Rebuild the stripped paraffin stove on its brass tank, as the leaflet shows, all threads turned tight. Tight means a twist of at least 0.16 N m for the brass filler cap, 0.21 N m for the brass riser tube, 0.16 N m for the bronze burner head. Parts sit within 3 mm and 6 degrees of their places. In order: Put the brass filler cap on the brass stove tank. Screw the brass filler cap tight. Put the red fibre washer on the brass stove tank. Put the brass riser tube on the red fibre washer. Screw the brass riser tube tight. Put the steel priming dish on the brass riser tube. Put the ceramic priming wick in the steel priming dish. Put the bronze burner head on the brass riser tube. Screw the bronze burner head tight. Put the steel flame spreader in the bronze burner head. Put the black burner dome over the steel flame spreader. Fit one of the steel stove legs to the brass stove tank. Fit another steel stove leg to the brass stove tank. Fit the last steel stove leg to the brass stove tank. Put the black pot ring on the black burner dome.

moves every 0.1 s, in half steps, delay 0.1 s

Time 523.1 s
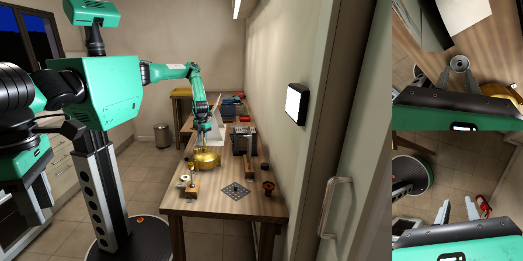C521 R431562321500600500528500404034e340525329 L505626530500600500568500426035e491528611

hold
L499498498
hold
hold
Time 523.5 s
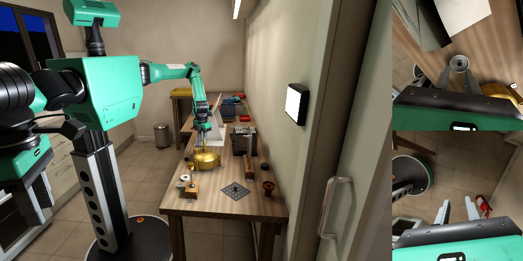C521 R431562321500600500528500404034e340525329 L505626529500600500568500426035e491528610

hold
L498500501499500498533
hold
L497500503500500500500
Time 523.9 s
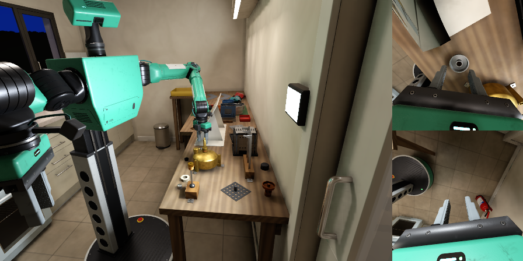C521 R431562321500600500528500404034e340525329 L505626529500600500568500426060e491528610

hold
L500510500
L502532496
L503548495
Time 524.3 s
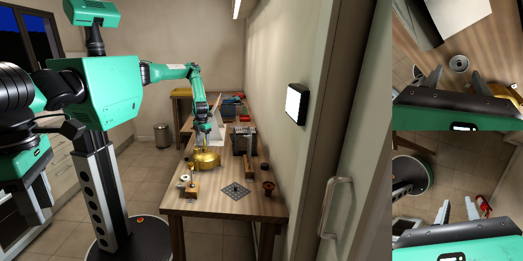C521 R431562321500600500528500404034e340525329 L505629529500600500568500426068e492529609

L502554496
L502546499
L499532498
L498516501
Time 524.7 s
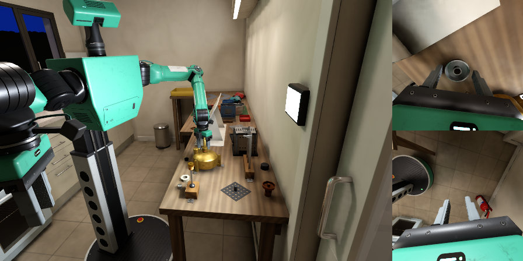C521 R431562321500600500528500404034e340525329 L506639528500600500568500426068e495533605

hold
L497500503
hold
hold
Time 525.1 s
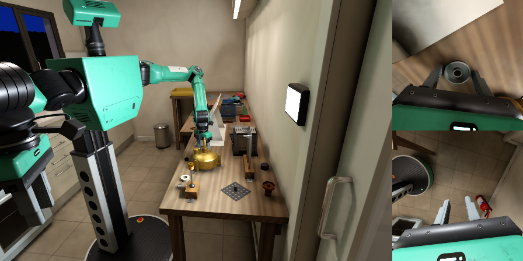C521 R431562321500600500528500404034e340525329 L506640528500600500568500426068e495534605

L498498501500500500481
hold
hold
hold
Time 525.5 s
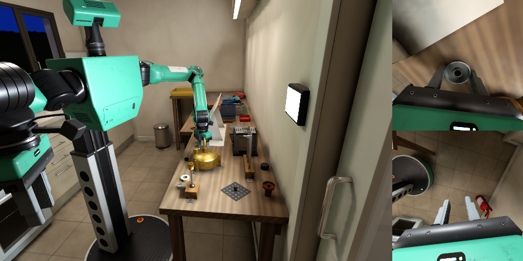C521 R431562321500600500528500404034e340525329 L506640528500600500568500426055e495534605

L500488500
L500466494500500500494e501484502
L500442482e504476499
L500422466e511472491
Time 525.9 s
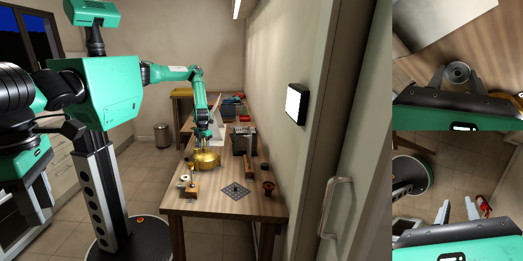C521 R431562321500600500528500404034e340525329 L506633526500600500568500426055e495531605

L501408449500498500500e520470480
L502400438e528470468
L501396431500496500500e534466460
L501394428e536462450
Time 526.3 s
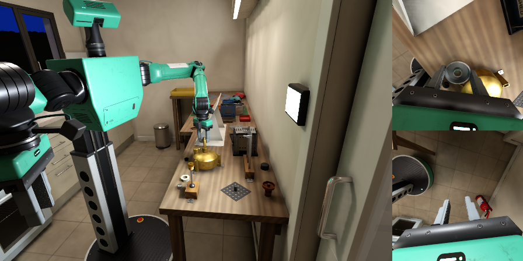C521 R431562321500600500528500404034e340526329 L506612513500600500569500428055e501524600

L501404431500498500500e536462447
L499420435500498500500e535464443
L501438441500496500500
L501454446
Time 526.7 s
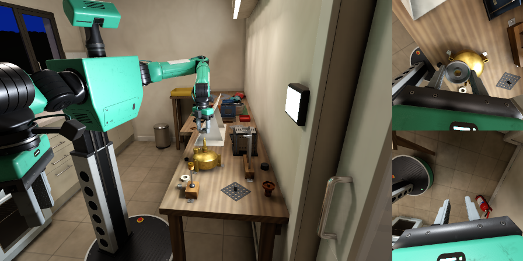C521 R431562321500600500528500404034e340525329 L507594498500600500571500429055e508516588

L501468452
L501476452
L500490460500498500500
L500510476
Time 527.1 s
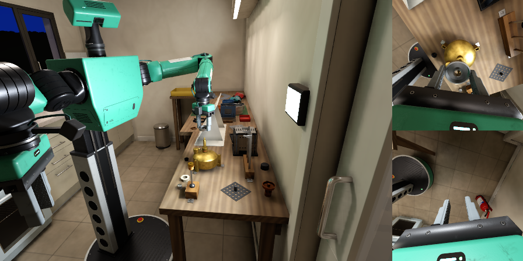C521 R431562321500600500528500404034e340526329 L507589488500600500571500430055e513514578

L499522490
L498522501
L498516504
hold
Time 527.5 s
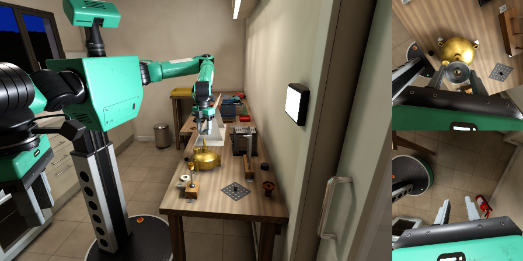C521 R431562321500600500528500404034e340526329 L507594486500600500572500430055e514516576

hold
hold
L498512501
L497526500
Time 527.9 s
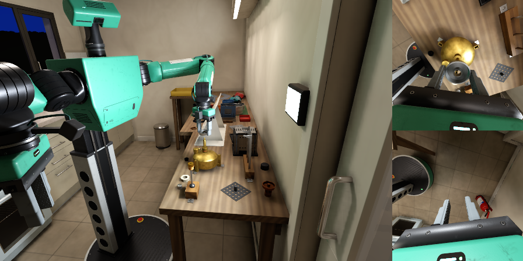C521 R431562320500600500528500404034e340526329 L507595486500600500572500430055e514517575

L498530501e505508493
L498524501
L498518501
L498516504
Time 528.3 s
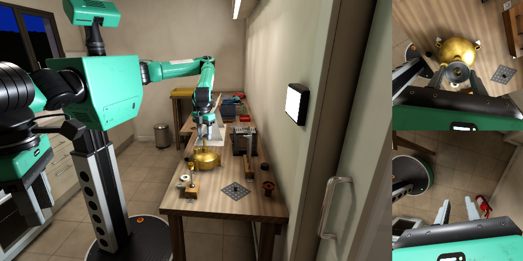C521 R431562321500600500528500404034e340525329 L507601486500600500572500430055e515519574

L498512504
L500510503
hold
hold
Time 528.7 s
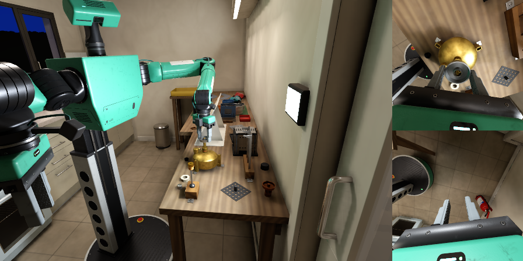C521 R431562321500600500528500404034e340525329 L507603486500600501572500430055e515520574

hold
L498516501
L498534501
L498538501
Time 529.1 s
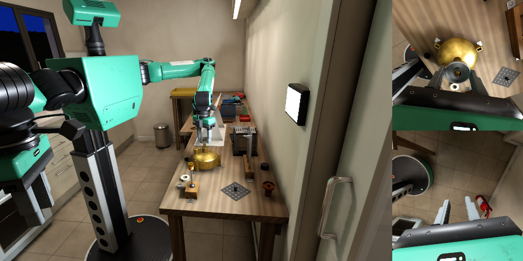C521 R431562321500600500528500404034e340525329 L507607486500600501572500430055e515522573

L498532501
L497524500
L497516500
L498506501497500500500
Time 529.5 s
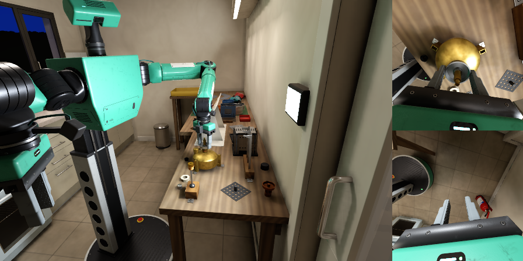C521 R431562321500600500528500404034e340525329 L507613486500600501572500430055e515525572

hold
hold
L498500501500500500511
hold
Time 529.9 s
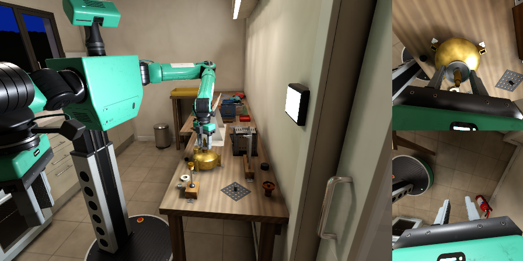C521 R431562321500600500528500404034e340525329 L507613486500600500572500430056e515526572

hold
hold
L497494503
L496480501
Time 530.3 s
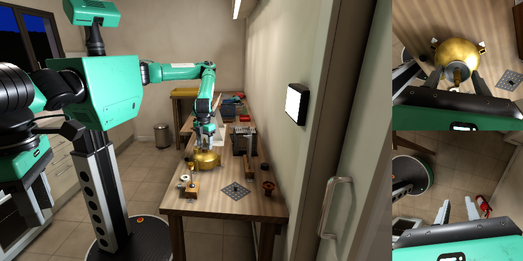C521 R431562321500600500528500404034e340525329 L507613486500600500572500430066e515526572

L496466498
L488466489
L478478477e511488472
L468490467e515496456
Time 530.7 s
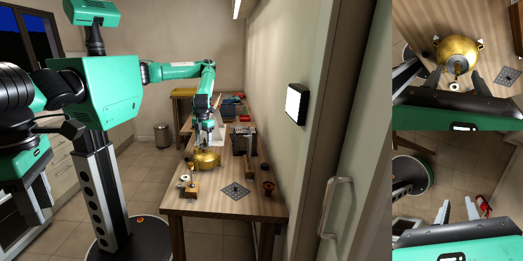C521 R431562321500600500528500404034e340525329 L505607484500600500572500430066e515523572

L463498460e515502447
L457508453e516512439
L451516447e515518426
L444528438e514526409
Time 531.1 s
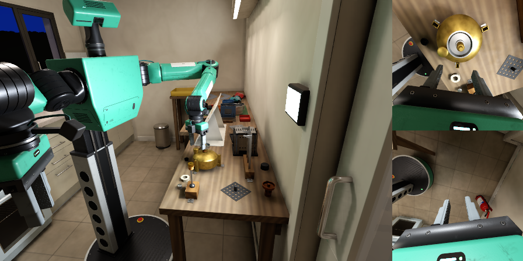C521 R431562320500600500528500404034e340525329 L497608474500600500572500430066e519523561

L440538430
L445540439
L457536453
L468538467
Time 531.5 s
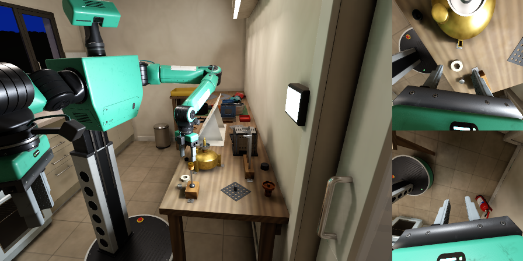C521 R431562320500600500528500404034e340525329 L485616460500600500572500430066e521530542

L475540474
L483534486
L492524494
L497512500
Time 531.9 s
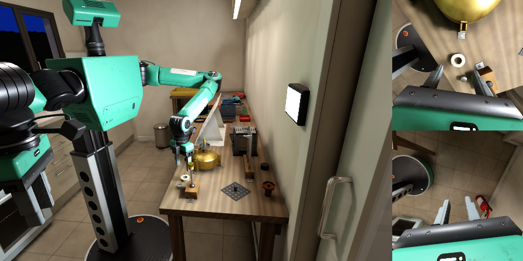C521 R431562321500600500528500404034e340525329 L481624454500600500572500430066e520537532

hold
hold
hold
L501520504500500500488
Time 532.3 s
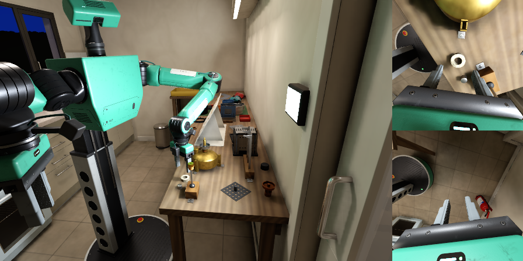C521 R431562321500600500528500404034e340525329 L481625454500600500572500430066e520538532

L504542507
L504552507
L505550506
L501540504e497518497
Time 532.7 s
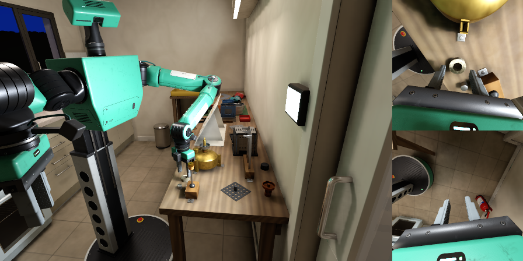C521 R431562321500600500528500404034e340525329 L482635455500600500572500430054e519544532

L500524503
hold
L497502503
hold
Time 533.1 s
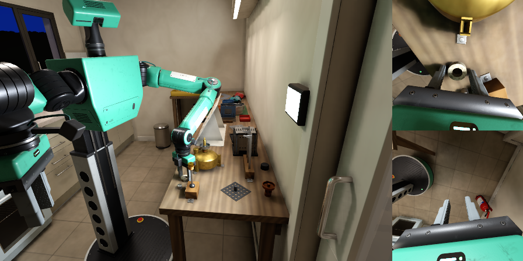C521 R431562320500600500528500404034e340525329 L482639455500600500572500430054e518546531

hold
L500498503
hold
hold
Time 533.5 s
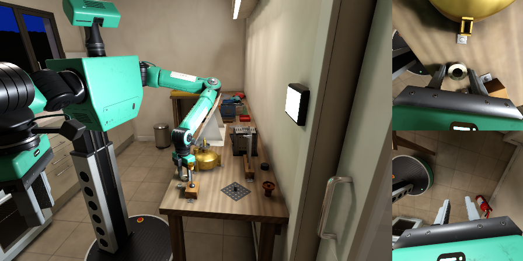C521 R431562321500600500528500404034e340525329 L482639455500600500572500430054e518546531

L500498503
hold
hold
L498498504500500500482
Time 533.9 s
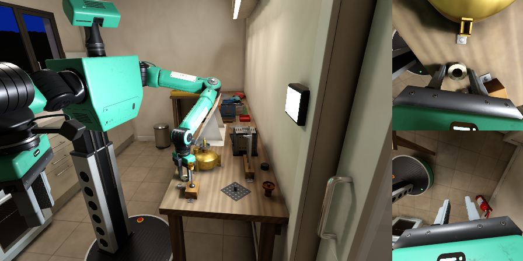C521 R431562321500600500528500404034e340525329 L482639455500600500572500430054e518546531

hold
hold
hold
L500494503
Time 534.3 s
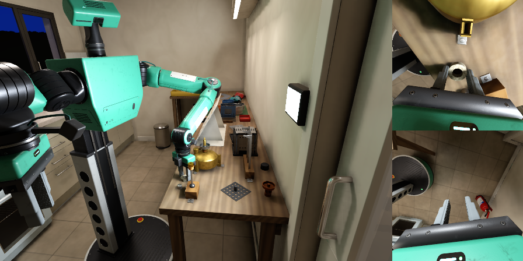C521 R431562321500600500528500404034e340525329 L482639456500600500572500430041e518546532

L501476504499500498494
L505454509
L513432518
L521414530
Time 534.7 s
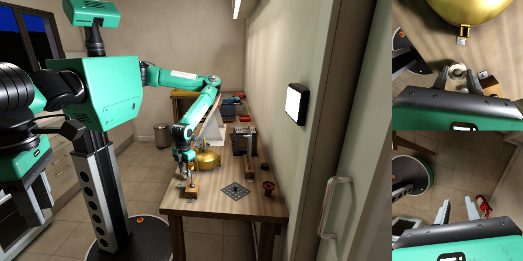C521 R431562320500600500528500404034e340525329 L484630457501600500572499430041e520540535

L530402540
L536398548501500502500e505426567
L543398556e499426578
Re504496499 L547400560e491432584
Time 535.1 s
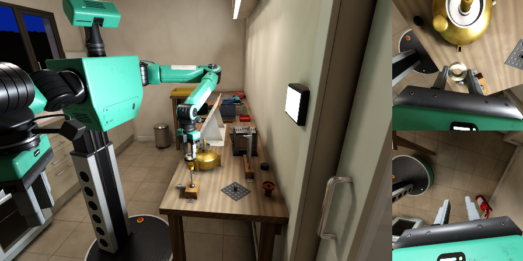C521 R431562321500600500528500404034e340525329 L491608467500600500572500430041e521525550

L545414559e486446581
L543430556e482460571
L536446548e483470563
L534460542e484478551
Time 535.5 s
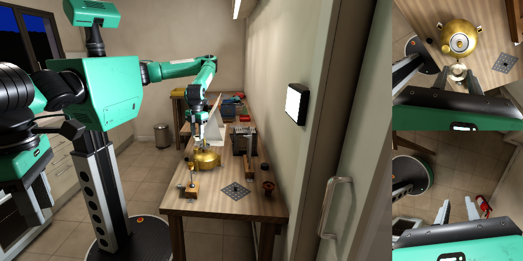C521 R431562321500600500528500404034e340526329 L500592478500600499572500430041e517515567

L533472541e484486548
L531482539e484492543
L521500530
L510516518
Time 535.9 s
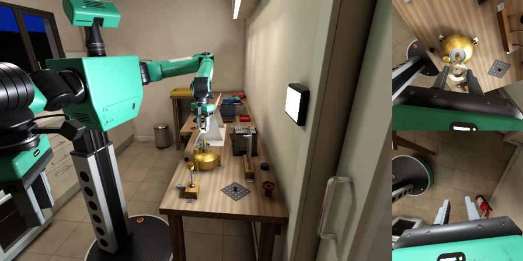C521 R431562321500600500528500404034e340525329 L507589486500600500572500430041e513513576

L502524506
L500520503
L498512501
hold
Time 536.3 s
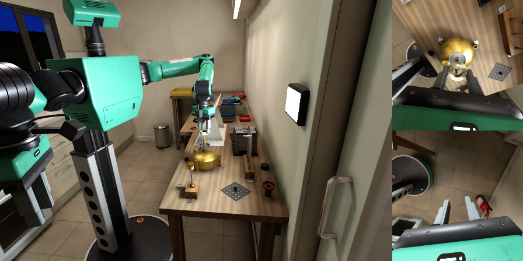C521 R431562320500600500528500404034e340525329 L507593486500600500572500430041e514516576

hold
L498498504
L498502504
L497520503
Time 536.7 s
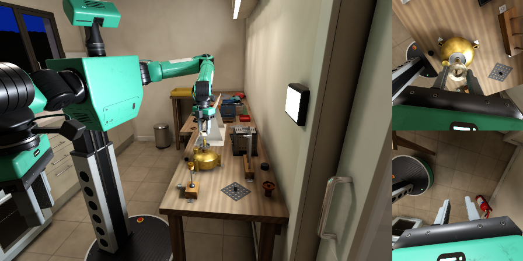C521 R431562321500600500528500404034e340525329 L507593486500600500572500430041e514516576

L497542500
L498548501
L498544501
L497538503
